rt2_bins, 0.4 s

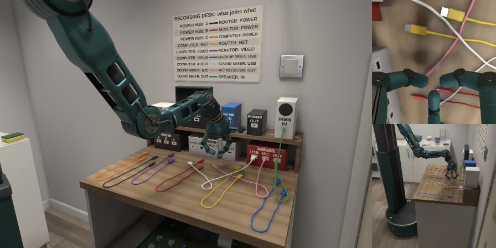R 598 21 63, 4 3 -100, -98 19 -4, 20, tips 0 -19 137, 16 9 136, -15 9 136. Base. Camera -96 -536 430, 66 70 -26, 72 -69 -2

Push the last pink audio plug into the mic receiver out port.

0 121 145 126 123 135 143 219 128 128 128 128 128 128 128 128 128 128 128 128
